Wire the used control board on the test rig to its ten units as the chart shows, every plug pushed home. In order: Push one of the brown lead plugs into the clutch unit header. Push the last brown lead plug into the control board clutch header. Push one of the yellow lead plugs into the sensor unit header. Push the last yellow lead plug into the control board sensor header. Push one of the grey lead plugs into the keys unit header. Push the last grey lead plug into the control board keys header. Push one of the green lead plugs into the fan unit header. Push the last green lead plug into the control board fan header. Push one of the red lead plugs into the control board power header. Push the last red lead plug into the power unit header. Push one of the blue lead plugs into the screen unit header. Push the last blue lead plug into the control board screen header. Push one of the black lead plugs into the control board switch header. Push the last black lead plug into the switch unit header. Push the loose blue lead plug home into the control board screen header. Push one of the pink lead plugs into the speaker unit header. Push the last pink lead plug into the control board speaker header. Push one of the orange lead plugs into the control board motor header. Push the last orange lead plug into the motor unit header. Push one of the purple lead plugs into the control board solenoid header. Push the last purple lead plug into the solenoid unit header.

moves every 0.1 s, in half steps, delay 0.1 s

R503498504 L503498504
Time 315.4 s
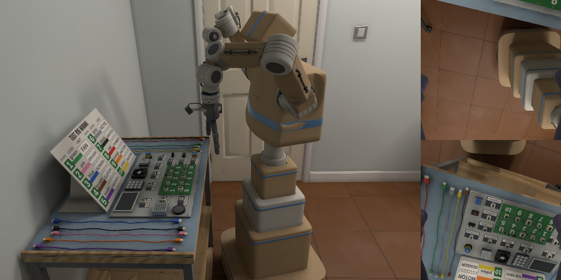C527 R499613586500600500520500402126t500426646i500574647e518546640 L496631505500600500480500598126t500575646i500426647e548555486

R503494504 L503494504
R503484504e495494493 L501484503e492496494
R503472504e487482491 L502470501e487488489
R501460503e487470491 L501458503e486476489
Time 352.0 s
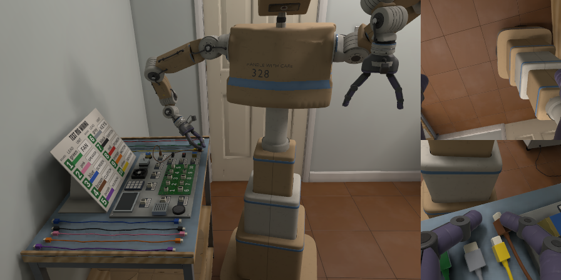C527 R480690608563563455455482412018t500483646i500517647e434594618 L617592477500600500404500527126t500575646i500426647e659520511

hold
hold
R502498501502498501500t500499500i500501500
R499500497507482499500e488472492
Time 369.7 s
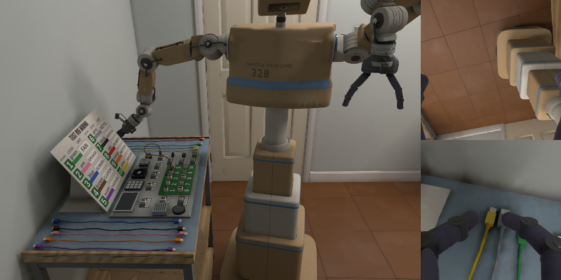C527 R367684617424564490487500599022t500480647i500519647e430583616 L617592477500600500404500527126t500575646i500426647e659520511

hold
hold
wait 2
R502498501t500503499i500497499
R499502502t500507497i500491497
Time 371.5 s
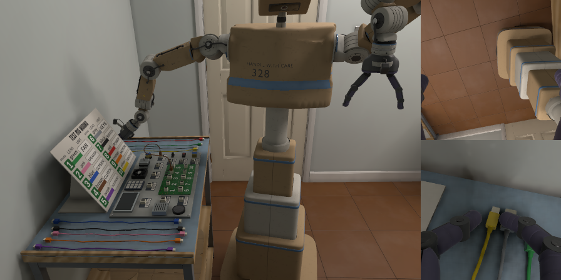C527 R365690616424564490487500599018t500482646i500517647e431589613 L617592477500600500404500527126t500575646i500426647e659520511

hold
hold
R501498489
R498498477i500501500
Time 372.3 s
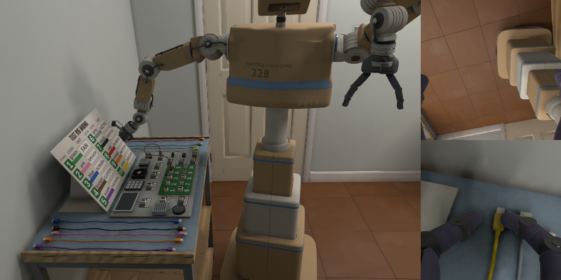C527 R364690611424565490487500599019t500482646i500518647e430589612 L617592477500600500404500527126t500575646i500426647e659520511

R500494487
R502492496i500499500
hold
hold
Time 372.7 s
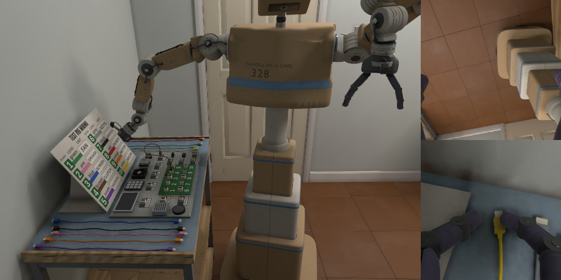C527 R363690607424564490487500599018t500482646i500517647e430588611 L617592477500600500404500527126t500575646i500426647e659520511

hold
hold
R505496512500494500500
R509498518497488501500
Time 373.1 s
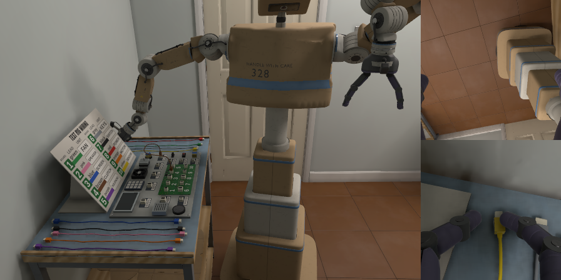C527 R363690607424564490486500599018t500482646i500517647e430588611 L617592477500600500404500527126t500575646i500426647e659520511

R509506513497490501500
R505514507
R504514502
R502510501
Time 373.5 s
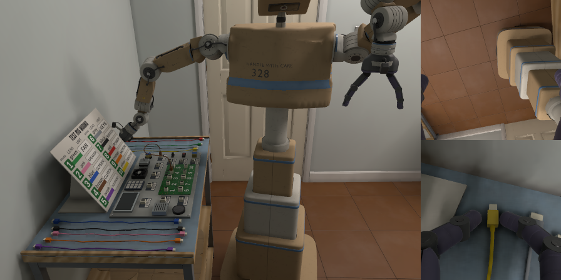C527 R364692610425564485481501598018t500482646i500517647e431591612 L617592477500600500404500527126t500575646i500426647e659520511

hold
hold
hold
Rt500506500i500495500
R504500502
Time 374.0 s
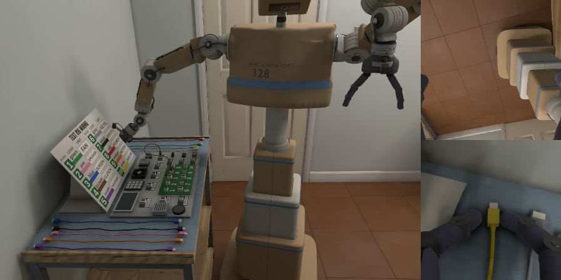C527 R364693609425564485481501598018t500482646i500517647e432593611 L617592477500600500404500527126t500575646i500426647e659520511

Ri500495500
Rt500507499i500495500
Rt500508499i500495500
Rt500504499i500499500
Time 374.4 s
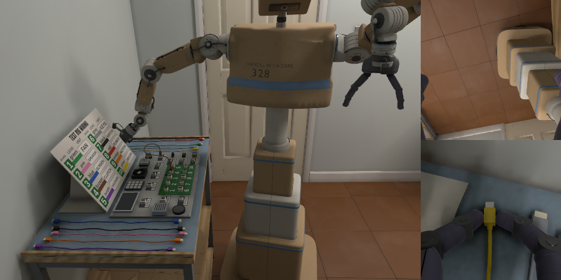C527 R365693609425564485481501598011t500485647i500512647e432593611 L617592477500600500404500527126t500575646i500426647e659520511

Rt500515493i500482491
Rt500526485i500466478
Rt500533478i500457467
Rt500532480i500458469
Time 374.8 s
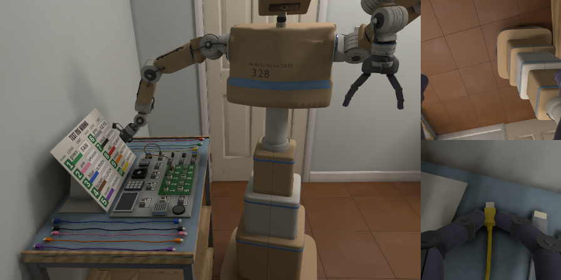C527 R364693609425564485481501598006t500487646i500510646e432593611 L617592477500600500404500527126t500575646i500426647e659520511

Ri500458469
Re503500512
hold
Re506500521
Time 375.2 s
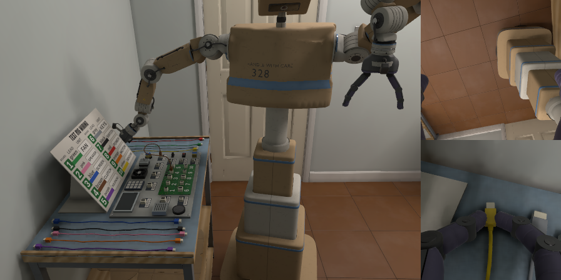C527 R364693609425564485481501598005t500489646i500510646e432593612 L617592477500600500404500527126t500575646i500426647e659520511

R503500504
Re506500519
Re507502521
hold
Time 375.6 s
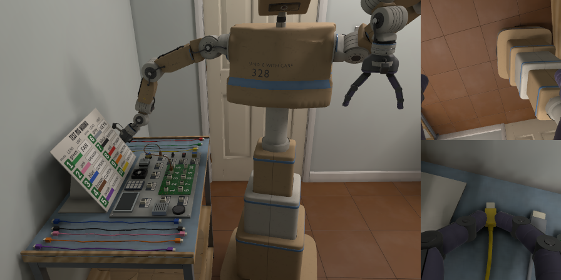C527 R364693609425564485481501598005t500489646i500510646e433593616 L617592477500600500404500527126t500575646i500426647e659520511

Re507502517
Re508504520
Re511504523
R504492506
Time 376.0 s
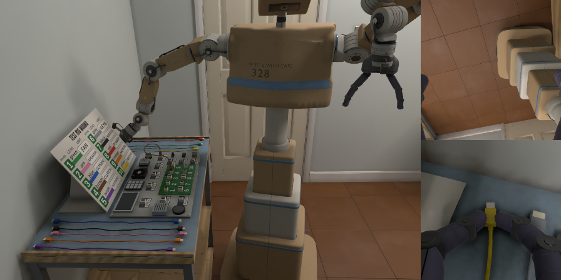C527 R364693609425564485481501598005t500489646i500510646e434594620 L617592477500600500404500527126t500575646i500426647e659520511

R508474511501502498500
R515456519501506494500t500529483i500458470
R529448536502516487500t500524487i500465477
R544448551503524479500t500526485i500462474
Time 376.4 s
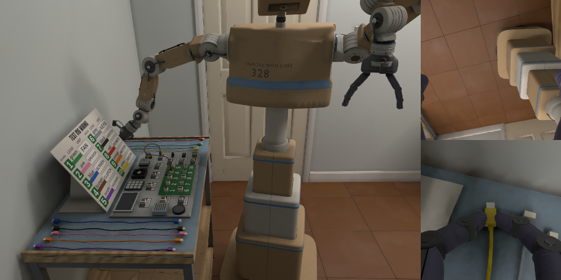C527 R366689611426566487483501599005t500489646i500510646e433587622 L616592477500600500404500527126t500575646i500426647e659520511

R560444554502534470500t500529483i500459470
R574442549501542462500t500530482i500457468
R581442535498546459500
R584446519493546459500e500406445
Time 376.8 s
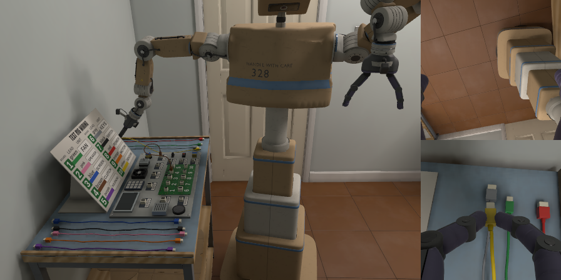C527 R377678622438579502505501600005t500489646i500510646e428566615 L617592477500600500404500527126t500575646i500426647e659520511

R583450507491548460500e507420454
R580456499489548459500
R579462489484548459500
R575468479481548462500
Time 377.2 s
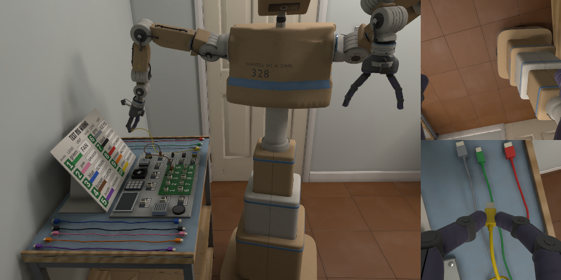C527 R395669624465593513538501593005t500489646i500510646e429549606 L617592477500600500404500527126t500575646i500426647e659520511

R572476466478548463500
R567484455475546465500
R561492448473546469500
R559496444470546470500
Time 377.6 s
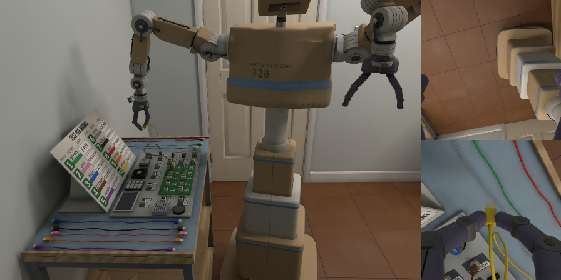C527 R410665617493600505566501575005t500489646i500510646e432541605 L617592477500600500404500527126t500575646i500426647e659520511

R559496442467548473500
R560496440465548476500
R564498438463546480500
R567498435461546483500t500529483i500458469
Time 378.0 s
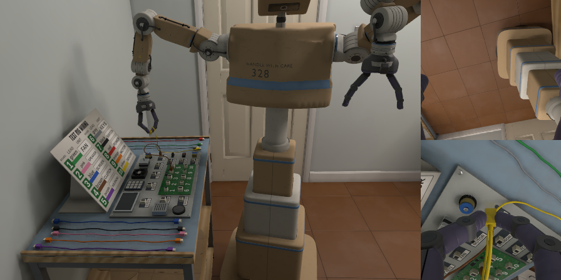C527 R422664605509598482588500548005t500489646i500510646e432541611 L617592477500600500404500527126t500575646i500426647e659520511

R571500432460546487500
R571504432460544491500t500530482i500457467
R570518434462542495500
R561534443467536495500
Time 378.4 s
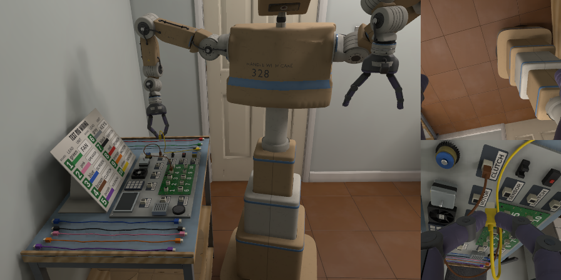C527 R436665590508588453598500518005t500489646i500510646e432547618 L617592477500600500404500527126t500575646i500426647e659520511

R543552461474528498500
R527556482482520500500
R514550494490512502500
R507536499
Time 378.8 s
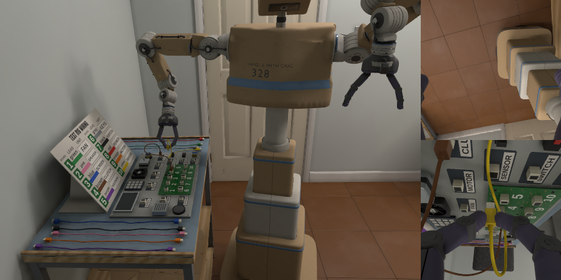C527 R444674581498578437600499496005t500489646i500510646e429569620 L617592477500600500404500527126t500575646i500426647e659520511

R504516502t500526486i500461473
R504502502499500502500t500520490i500468480
Rt500514494i500476487
Rt500514494i500477488
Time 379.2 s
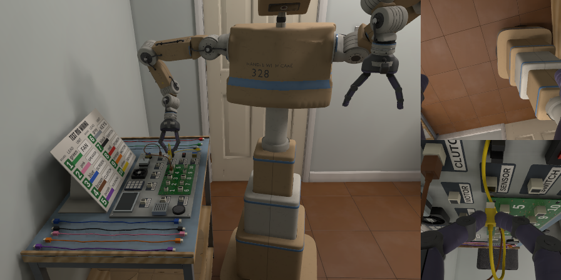C527 R445679580496576436600500494005t500488646i500510646e430576620 L617592477500600500404500527126t500575646i500426647e659520511

hold
hold
hold
hold
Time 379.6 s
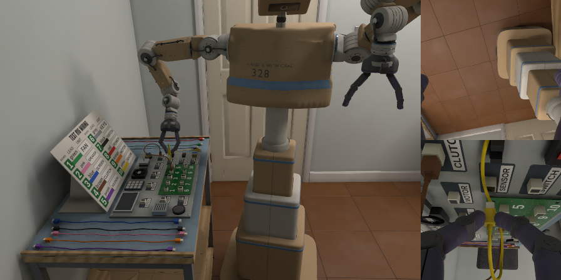C527 R445679580496576436600500494006t500487646i500510646e430576620 L617592477500600500404500527126t500575646i500426647e659520511

hold
hold
hold
hold
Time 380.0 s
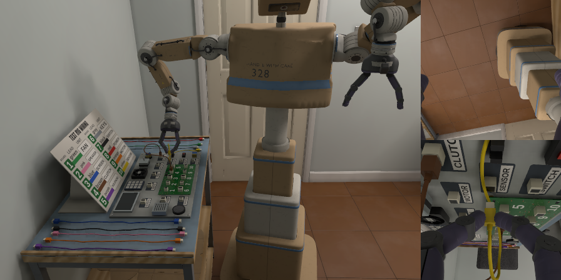C527 R445679580496576436600500494006t500487646i500510646e430576620 L617592477500600500404500527126t500575646i500426647e659520511

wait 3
R501500503
R501506503498502499500
R502510501496502498500
R502510501
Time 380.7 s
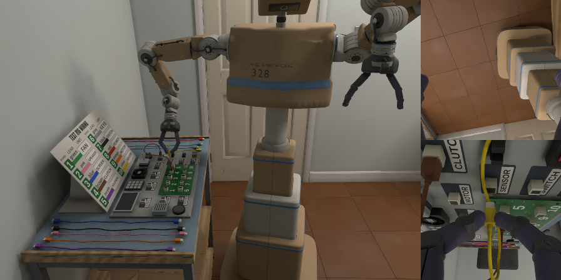C527 R445680580496576435600500494006t500487646i500510646e430577620 L617592477500600500404500527126t500575646i500426647e659520511

R502508501496500498500
R501508503
R504510502
R504508502
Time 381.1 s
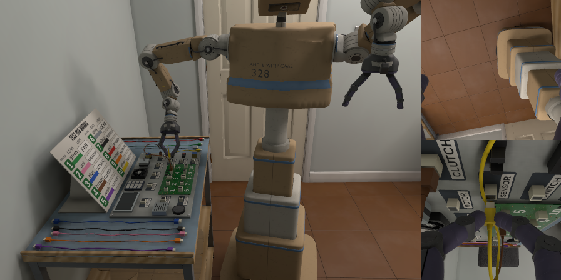C527 R445683580497575434600498493006t500487646i500510646e430580620 L617592477500600500404500527126t500575646i500426647e659520511

R502508501
R500508500
R503510499t500518491
R503512499t500521489i500472484
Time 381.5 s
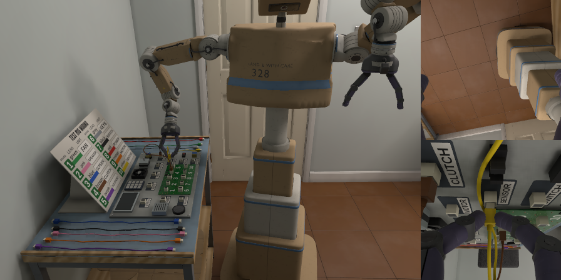C527 R445685580497574433600498494006t500488646i500510646e431582620 L617592477500600500404500527126t500575646i500426647e659520511

R501514498t500524487i500468481
R502516496t500526485i500464477
R504518497t500529483i500461473
R503514499t500531481i500458469
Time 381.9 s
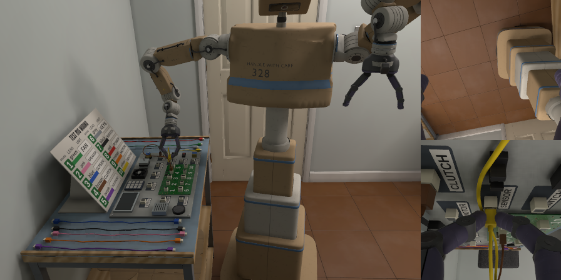C527 R445687580497574433600499493005t500489646i500510646e431584620 L617592477500600500404500527126t500575646i500426647e659520511

R503514499
hold
R502508501i500458470
R504504502
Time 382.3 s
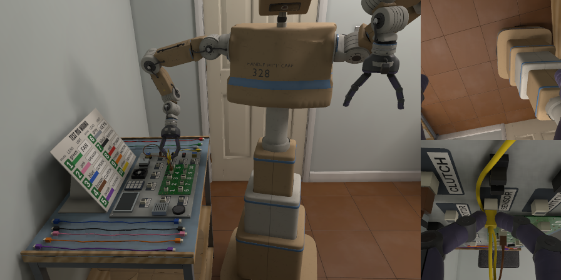C527 R445687580496574433600499493005t500489645i500510645e431585620 L617592477500600500404500527126t500575646i500426647e659520511

R504500502
R504498502
hold
hold
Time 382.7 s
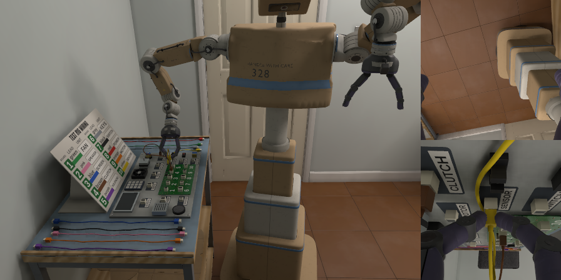C527 R445687580497575433600498493005t500489645i500510646e431584620 L617592477500600500404500527126t500575646i500426647e659520511

hold
hold
hold
hold
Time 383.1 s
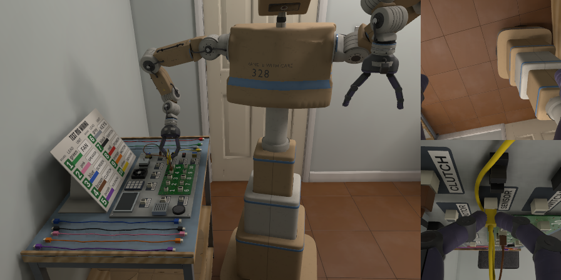C527 R445687580497575433600499493005t500489645i500510646e431584620 L617592477500600500404500527126t500575646i500426647e659520511

hold
hold
hold
hold
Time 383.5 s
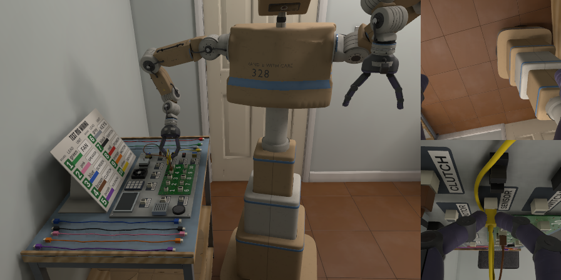C527 R445687580497575433600499493005t500489645i500510646e431584620 L617592477500600500404500527126t500575646i500426647e659520511

hold
hold
hold
hold
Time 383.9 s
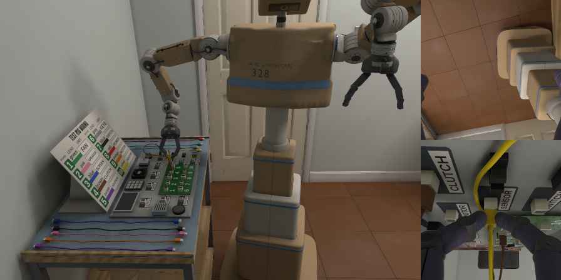C527 R445687580497575433600499493005t500489645i500510646e431584620 L617592477500600500404500527126t500575646i500426647e659520511

hold
hold
hold
hold
